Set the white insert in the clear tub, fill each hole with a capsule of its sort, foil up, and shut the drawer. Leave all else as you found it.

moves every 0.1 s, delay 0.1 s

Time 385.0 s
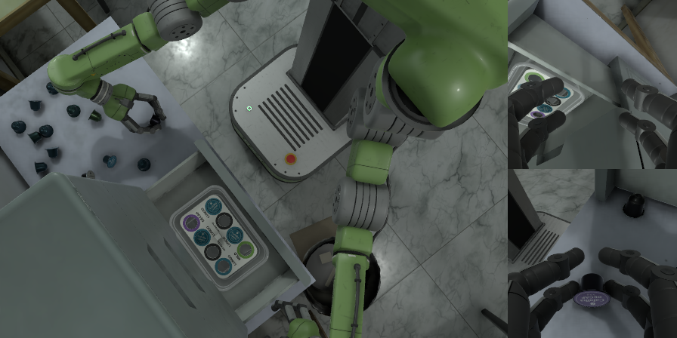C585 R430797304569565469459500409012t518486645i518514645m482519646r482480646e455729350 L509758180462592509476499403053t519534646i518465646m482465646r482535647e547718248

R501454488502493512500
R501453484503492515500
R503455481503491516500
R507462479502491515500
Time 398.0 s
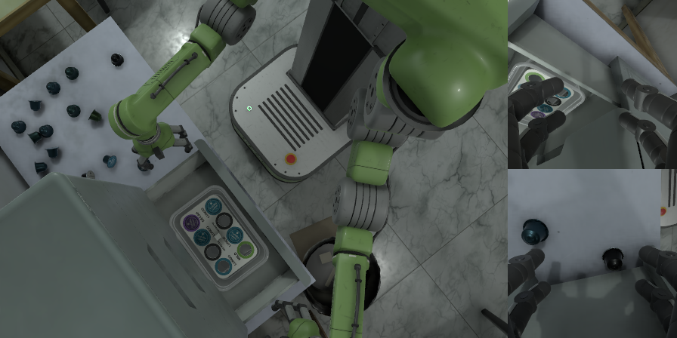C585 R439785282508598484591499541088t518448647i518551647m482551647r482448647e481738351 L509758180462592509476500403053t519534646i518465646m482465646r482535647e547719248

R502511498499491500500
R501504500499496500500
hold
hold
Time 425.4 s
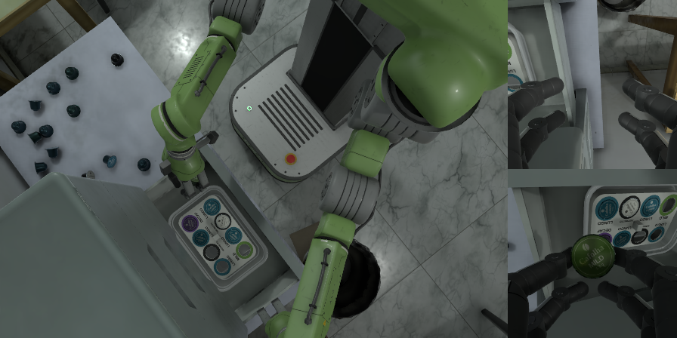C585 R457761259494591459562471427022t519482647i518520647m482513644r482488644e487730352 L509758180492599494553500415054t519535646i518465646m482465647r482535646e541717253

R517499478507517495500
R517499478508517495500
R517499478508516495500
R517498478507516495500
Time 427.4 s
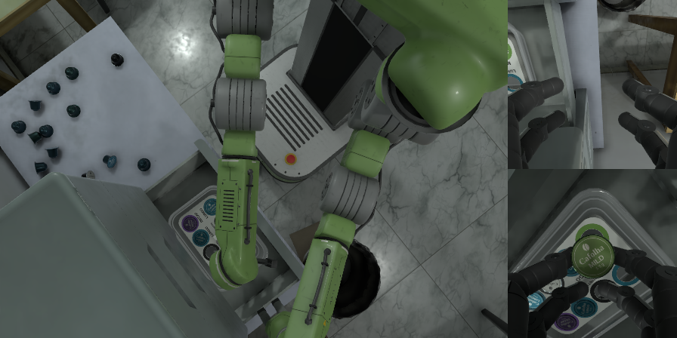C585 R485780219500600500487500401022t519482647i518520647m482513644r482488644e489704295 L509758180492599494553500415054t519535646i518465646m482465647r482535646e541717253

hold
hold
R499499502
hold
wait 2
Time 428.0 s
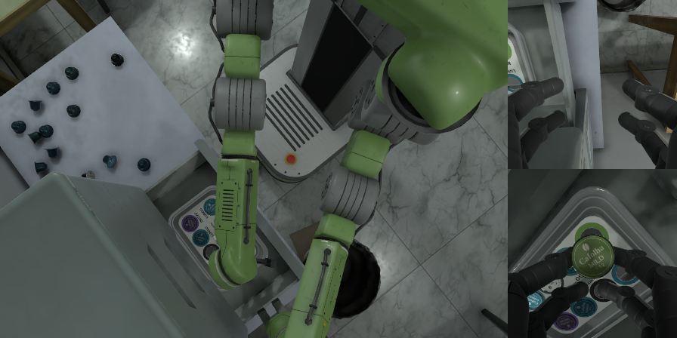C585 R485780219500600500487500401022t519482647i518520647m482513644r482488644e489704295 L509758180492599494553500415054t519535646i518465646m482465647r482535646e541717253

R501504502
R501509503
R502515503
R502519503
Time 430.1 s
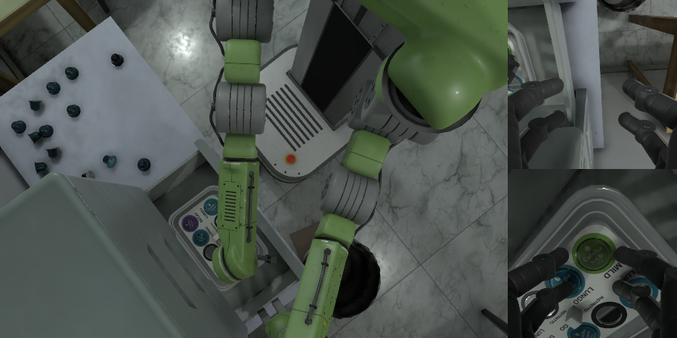C585 R485791219500600500487500401042t519471646i518529647m482528646r482472646e489707294 L509758180492599494553500415054t519535646i518465646m482465647r482535646e541717253

R500485502
R498473503
R496464507t500502500i500497500m500497500r500502500
R492459515t500505500i500495500m500496500r500504500
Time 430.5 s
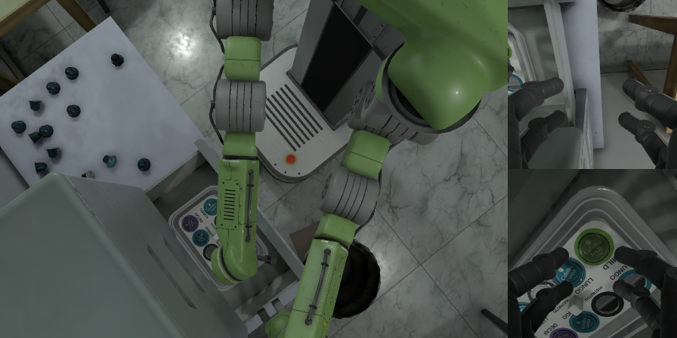C585 R485785219500600500487500401042t519471646i518529647m482528647r482472646e489706295 L509758180492599495553500415054t519535646i518465646m482465647r482535646e541717253

R488460524t500502500i500499500m500499500r500501500
R483467532501497500500t500504499i500494499m500494499r500505499
R478476537501492500500t500502500i500499500m500498500r500501500
R473487541501488500500t500502500i500496499m500496499r500503500
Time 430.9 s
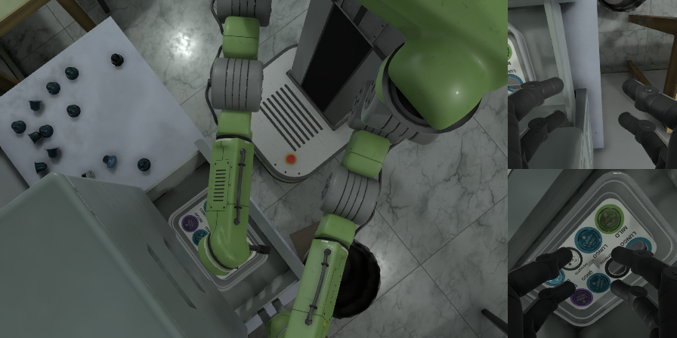C585 R481770226500600499488499401035t519474646i518526647m482526647r482474646e487705306 L509758180492599495553500415054t519535646i518465646m482465647r482535646e541717253

R470496543501485500500t500504499i500494498m500494498r500505499
R468500545501483500500t500500501i500501501m500501501r500500501
R467500545501483500500t500499501i500503501m500503501
R468500545501483500500
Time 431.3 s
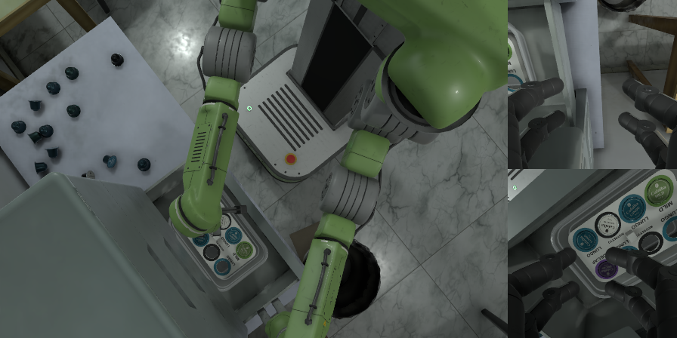C585 R467765246500600499510499401026t519478646i518520645m482520645r482479646e483710322 L509758180492599495553500415054t519535646i518465646m482465647r482535646e541717253

R468501545501483500500
R467501545501483501500
R468501544501483501500
R468501545501483500500
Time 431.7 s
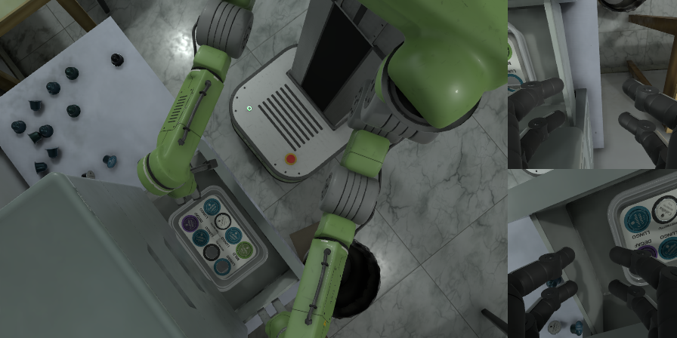C585 R454765262500600499532499405031t519477647i518524646m482524646r482477647e481714337 L509758180492599495553500415054t519535646i518465646m482465647r482535646e541717253

R468501543501483500500
R468506536501483500500
R469514525501483501500
R471526507501483501500
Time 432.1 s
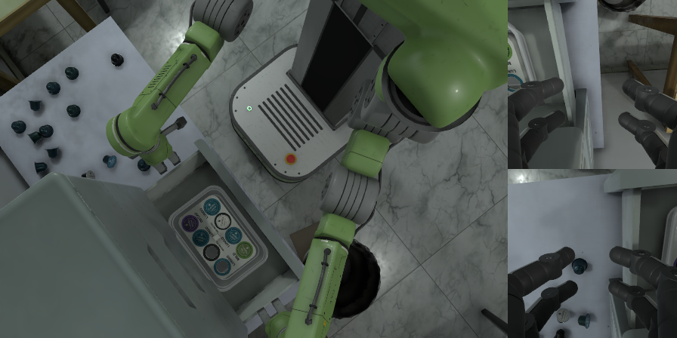C585 R438766282500600499558499419031t519477647i518524646m482524646r482477647e480718346 L509758180492599495553500415054t519535646i518465646m482465647r482535646e541717253

R472535492501483501500
R473539485500483501500
R475538483500484501500
R480530487500488501500
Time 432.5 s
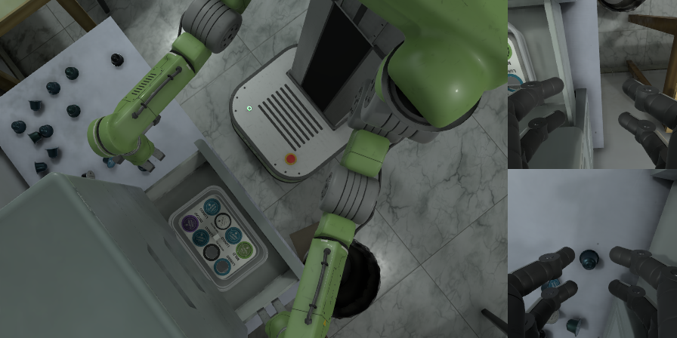C585 R425780281500600500577500437031t519477647i518524646m482524646r482477647e473724341 L509758180492599494553500415054t519535646i518465646m482465647r482535646e541717253

R487519492499492501500
R494510497
R499503500499499501500
hold
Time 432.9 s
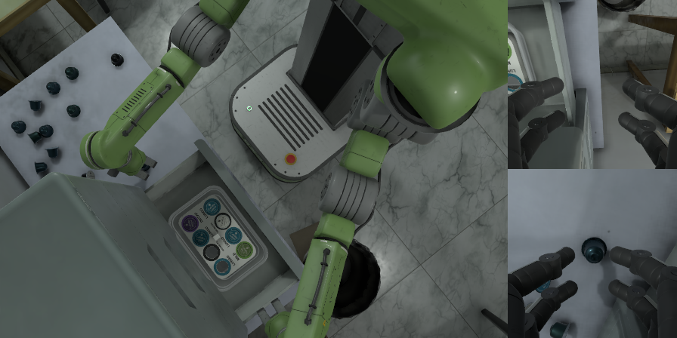C585 R419790276500600500585500447031t519477647i518524646m482524646r482477647e468727336 L509758180492599494553500415054t519535646i518465646m482465647r482535646e541717253

hold
hold
hold
R501509501t500501500i500499500m500499500r500501500
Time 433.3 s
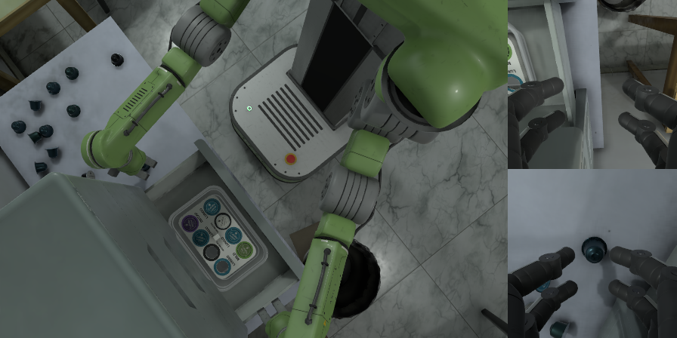C585 R419790276500600500585500448031t519477647i518524646m482524646r482477647e468727336 L509758180492599494553500415054t519535646i518465646m482465647r482535646e541717253

R501518501t500505499i500495499m500494499r500506499
R501523500t500503500i500498500m500498500r500503500
R501523500t500502500i500498500m500498500r500503500
R501517501t500504499i500494499m500494499r500506498
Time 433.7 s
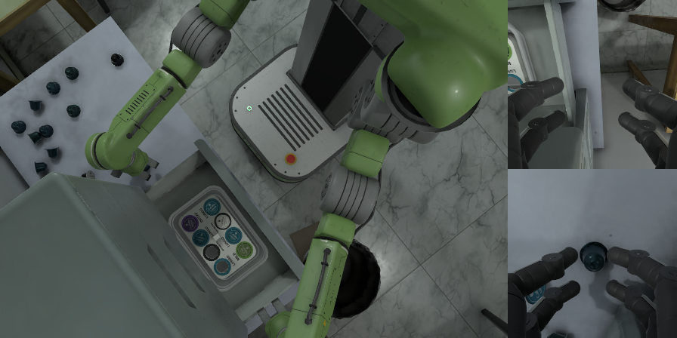C585 R419796276500600500585500448026t519479646i518522646m482521646r482479646e468729335 L509758180492599494553500415054t519535646i518465646m482465647r482535646e541717253

R500509501t500505500i500496500m500496500r500505500
R500504501i500496500m500496500
R501502501t500504501i500497501m500497501r500503501
Rt500505500i500496500m500496500r500504500
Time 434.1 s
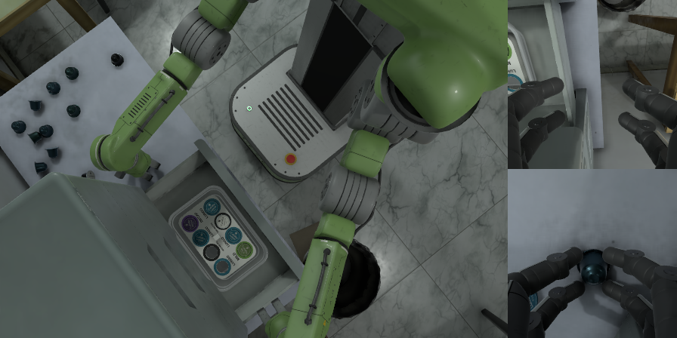C585 R419802276500600500585500448018t519484646i518517646m482517646r482484646e468730335 L509758180492599494553500415054t519535646i518465646m482465647r482535646e541717253

R500500501t500505500i500496500m500496500r500505500
Rt500505500i500495500m500495500r500505500
Rt500505500m500496500r500505500
Rt500505500i500496500m500496500r500505500
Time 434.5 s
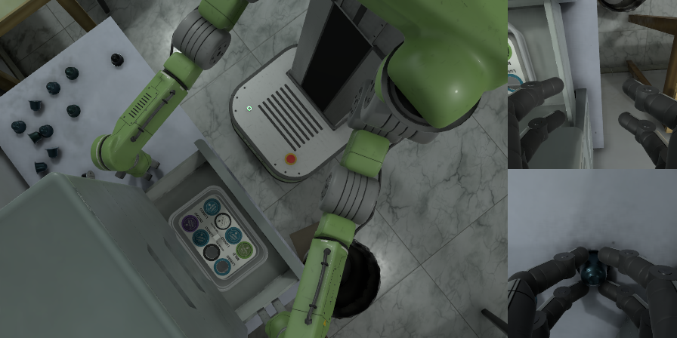C585 R419803276500600500585500448008t519490647i518513646m482513646r482489647e468730335 L509758180492599494553500415054t519535646i518465646m482465647r482535646e541717253

Ri500495500m500495500r500505500
Ri500495500m500495500
R501498501i500495500m500495500
R500493501t499504498i500496498m500496498r500505498
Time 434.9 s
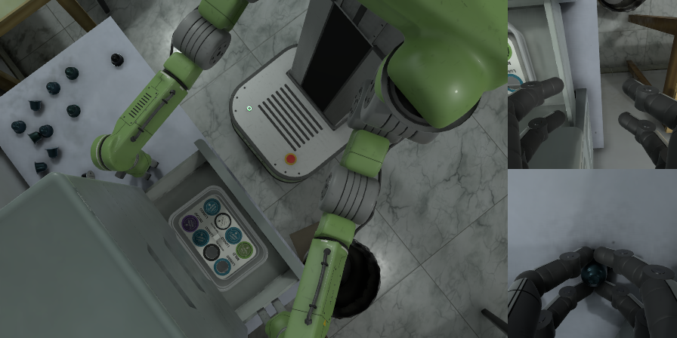C585 R419803276500600500585500448000t519494647i518509647m482509647r482493647e468730335 L509758180492599494553500415054t519535646i518465646m482465647r482535646e541717253

R500485501t499507497i500492496m500492496r500509496
R501476502497500498500
R502470502494500496500 L500499502
R502470502490499494500 L497498507502501503500
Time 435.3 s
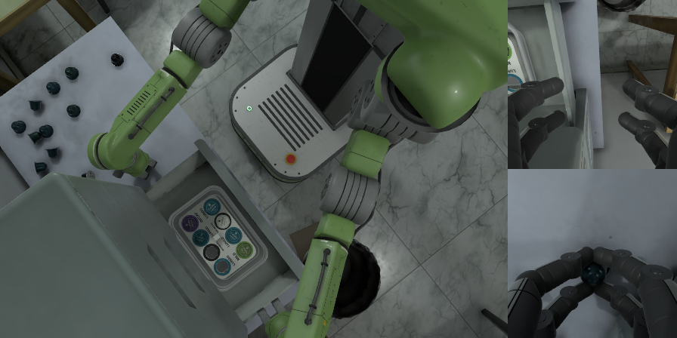C585 R419797276501600498585498448000t519495647i518508647m482507647r482494647e469729336 L509758180492599495553500415054t519535646i518465646m482465647r482535646e541717253

R502472502487499492500 L494497514505502505500
R502473502485499491500 L489496523508504509500
R503473501484499491500 L485495530511505512500
R503473502484499491500 L483494532512505513500
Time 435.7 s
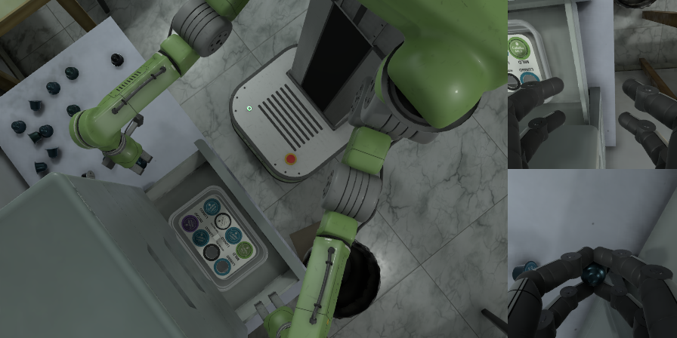C585 R420784276511597480585480451000t519495647i518508647m482507647r482495647e469727342 L506757185484599502550510414054t519535646i518465646m482465647r482535646e542715254

R503474502484499491500 L483495532513505513500
R503474502484499491500 L483496533513506514500e504499505
R503474501484499491500e498498505 L483495533513506514500e503502506
R503474501483499491500 L483496533513506513500e503504506
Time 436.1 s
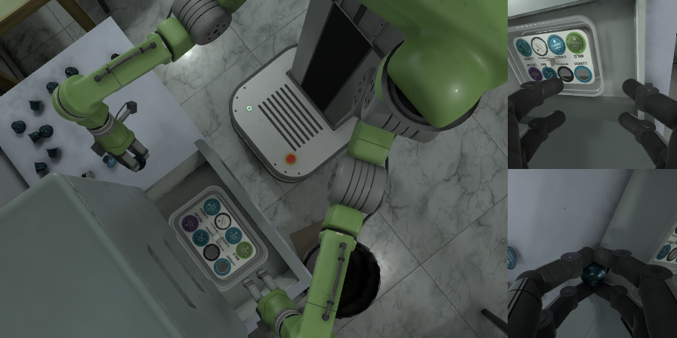C585 R422773275523589460582460458000t519495647i518508647m482507647r482495647e469725348 L498755198468593519540531414054t519535646i518465646m482465647r482535646e544713258

R504475501483499490500e499500505 L483496533513506513500e502504506
R505476500484499490500e498499507 L483496533513506514500e502507506
R508479499484499491500 L483496533513505514500
R514483498484499491500 L482496533513505514500
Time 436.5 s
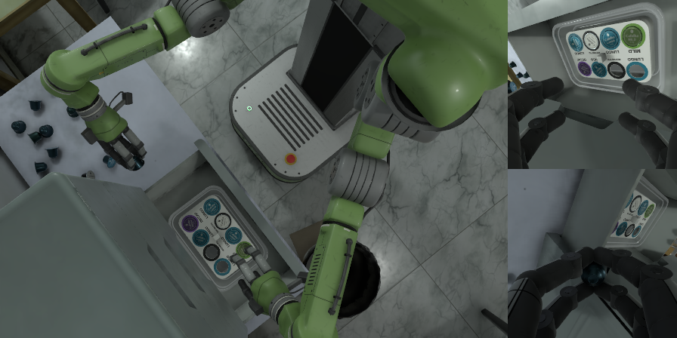C585 R424760275537570438574438474000t519495647i518508647m482507647r482495647e468725351 L489753214451577540522556420054t519535646i518465646m482465647r482535646e545715261

R519487496484499491500 L483496533513506514500
R522490495484499491500 L483496533513506514500
R524492495484499491500 L482496533513505513500
R524492495483499491500 L482497533513505513500
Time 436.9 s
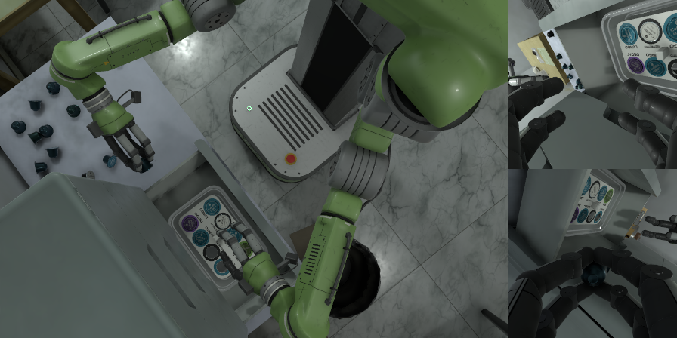C585 R432754272546547425564424491000t519495647i518508647m482507647r482495647e472727355 L480751229441556558502573431054t519535646i518465646m482465647r482535646e545716265

R524492494483499491500 L482496533512506514500
R523492494484498491500 L483496533512506514500
R524491493484498491500 L483497533513505513500
R524492494484499491500 L482497532513505513500
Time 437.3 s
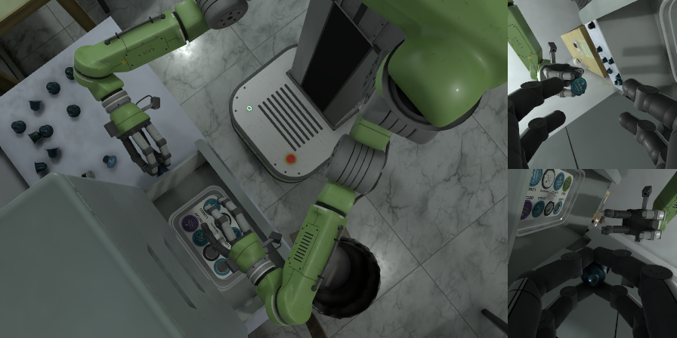C585 R442749270552521417553416512000t519495647i518508647m482507647r482495647e478731358 L472748244438532571480582446054t519535646i518465646m482465647r482535646e545720268

R522492495485500492500 L483497530512505513500
R518494496488499493500 L487497524509504510500
R512496497492499495500 L492498517506502507500
R506498499496500498500 L496499509503501504500
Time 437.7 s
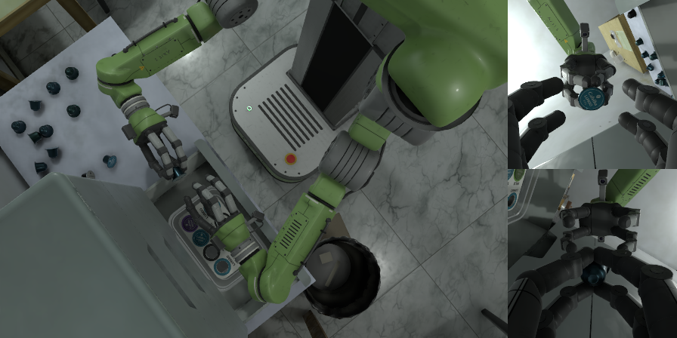C585 R451746267554499416544415529000t519495647i518508647m482507647r482495647e483734359 L465747255439509579463585462054t519535646i518465646m482465647r482535646e543724270

hold
R501499501499500500500
hold
hold
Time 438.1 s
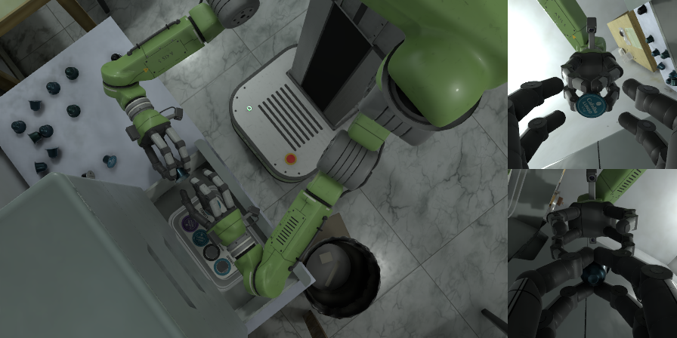C585 R453745267554492416541415534000t519495647i518508647m482507647r482495647e484735360 L463746259440503580459584466054t519535646i518465646m482465647r482535646e542724270

L498499504
L495499509
L494500512
L494501513
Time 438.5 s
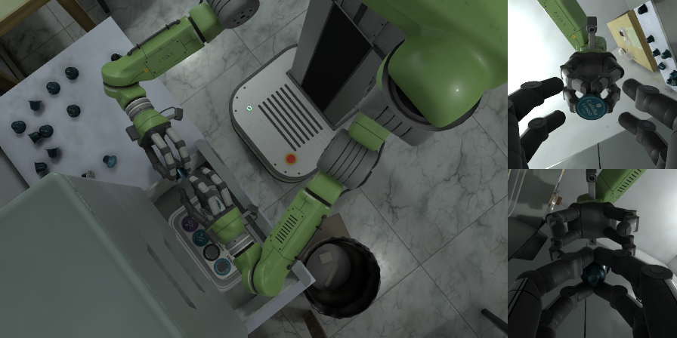C585 R453745266554492416541415534000t519495647i518508647m482507647r482495647e484735359 L462746260440503580459584466054t519535646i518465646m482465647r482535646e542725271

L494500511
L495500509t500498500i500503500m500503500r500498500
L498500506t500492500i500508500m500508500r500492500
L500500503t500488500i500512500m500512500r500488500
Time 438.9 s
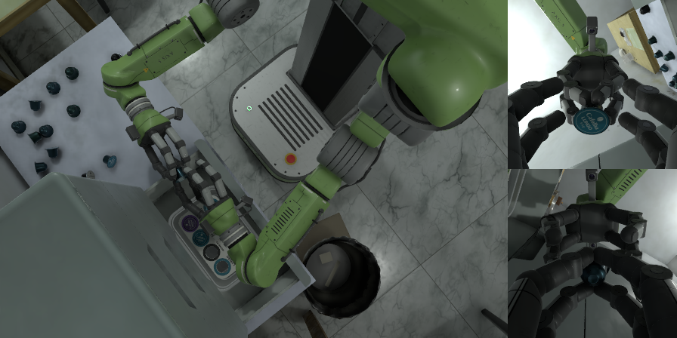C585 R453745267554492416541415534000t519495647i518508647m482507647r482495647e483735359 L459747265440503580459584466053t519535646i518466646m482465647r482535646e543725273

Lt500488500i500512500m500512500r500488500
Lt500488500i500512500m500512500r500488500
Lt500499500i500502500m500503500r500498500
Lt500497499i500506498m500507498r500494498
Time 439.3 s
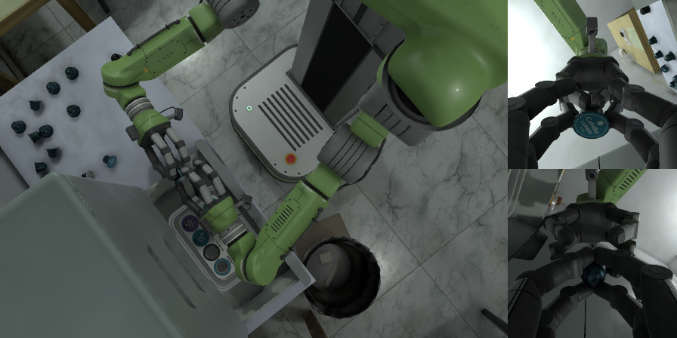C585 R453745267554492416541415534000t519495647i518508647m482507647r482495647e483735359 L458747265440503580459584466028t519522646i518478647m482477647r482523646e543726274

hold
Lt500495498i500506498m500508497r500493498
Lt500497500
Rt500505498i500493497 Lt500498500i500502500
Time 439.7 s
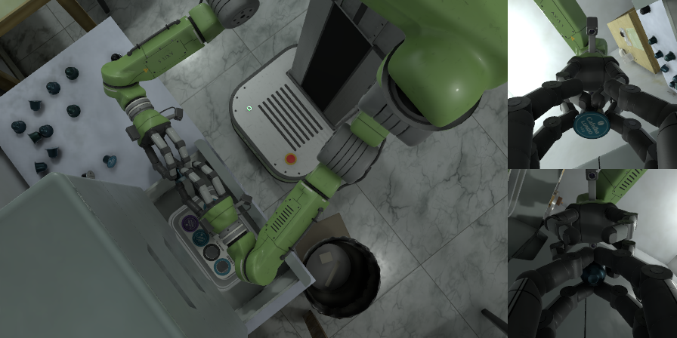C585 R453745266554492416541415534000t519495647i518508647m482507647r482494647e483735359 L458747265440503580459584466016t519517645i518485645m482480646r482520646e543726274

Rt500501499i500497498m500497498r500503498 Lm500507498
R500500502t500493499i500504499m500505499r500495499
Rt500488500i500509500m500510500r500489500
Rt499488500i500510500m500510500r500488500
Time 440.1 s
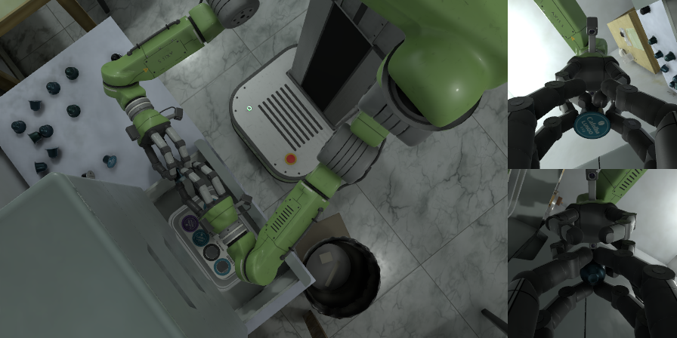C585 R453745267554492416541415534000t519493646i518508646m482508646r482493646e483735359 L458747265440503580459584466013t519515645i518487645m482480646r482520646e543726274

Rt500493501i500507501m500507501
R500499501t500498500i500503500m500502500r500497500 L501499500
R498500506t500495500i500506500m500506500r500494500 L503499496500499499500
R494501511501499501500t500497500i500503500m500503500r500497500 L506499490499499498500
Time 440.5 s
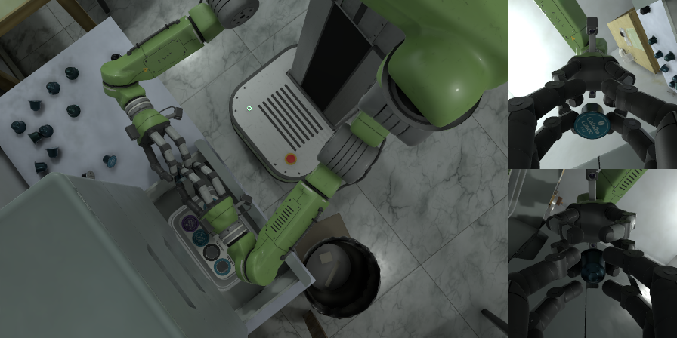C585 R453745267554492416541415534020t519482647i518518646m482517646r482482646e483735359 L459747265440503580459584466012t519515645i518487645m482480646r482520646e543726273

R490504518502498503500t500495500i500505500m500506500r500495500e497501499 L509500483496497495500e501492495
R485506524504497507500 L511501477493495490500
R483510528507495511500 L511502474491494487500
R483513528508493513500 L510503474490494487500
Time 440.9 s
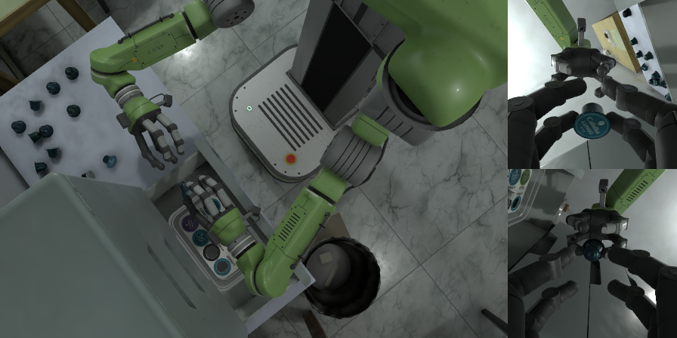C585 R448747274556498417545416532030t519477647i518523646m482523646r482477646e481735360 L462747258437513577468586459012t519515645i518487645m482480646r482520646e544723272

R483514528509492515500r500499500 L510503474489493486500e503499498
R483513528509492515500 L510503474489493485500e502501499
R483512527509492515500 L509502475489493486500
R483513527509492515500 L509502475489493486500
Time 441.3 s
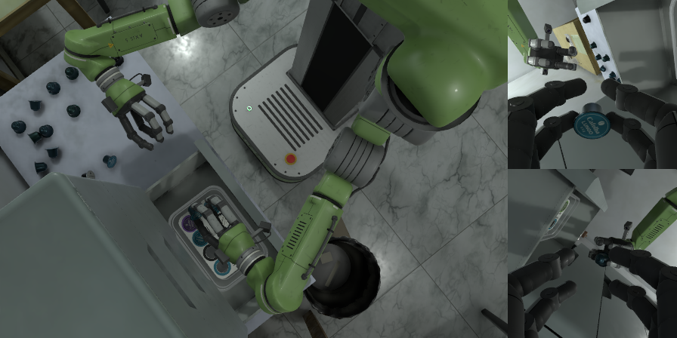C585 R440754287562520424558424528031t519476647i518523646m482524646r482476646e474733359 L466750245435538566492583444012t519515645i518487645m482480646r482520646e545722271

R484513527509493515500 L509503475490493486500e498501495
R484513527510493516500 L509502474490493486500
R484514528510492516500 L509503475489493486500
R484513528510492515500e488470500 L509503475489493486500e498498498
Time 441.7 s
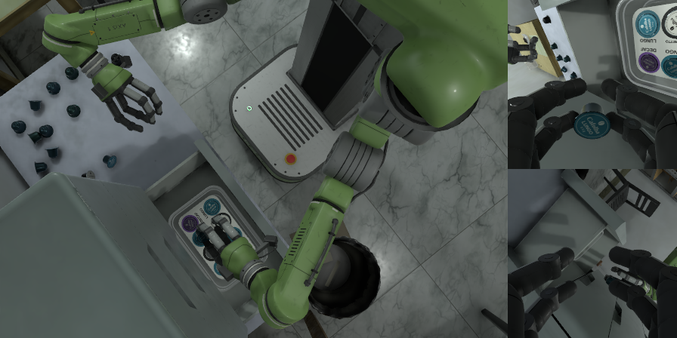C585 R431761300562547437573437525031t519476647i518523646m482524646r482476646e468729359 L471752232441563550518571431012t519515645i518487645m482480646r482520646e544721269

R484513528509492515500e491479500 L509503475489493486500e495496494
R484513527509492515500e495491500 L509505476489493485500
R485514527509493515500e498498501 L507511481489492485500
R484514527509493515500e500499501 L505516486489492486500e495504501
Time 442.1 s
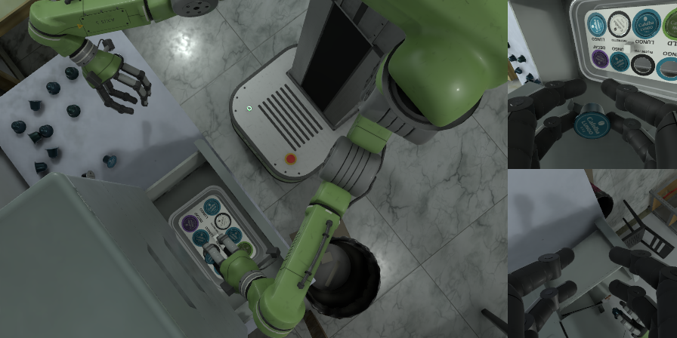C585 R424768313556568452583451527031t519476647i518524646m482524646r482476646e464720359 L475755220452582532540552425012t519515645i518487645m482480646r482520646e542719266

R485514527510493515500e501501501 L503520490490493486500e495503504
R485513527510493515500e503505501 L503523492490493486500e497500502
R485514527509493515500 L503526493489493486500
R485514526509493515500e506510502 L502526494489493486500
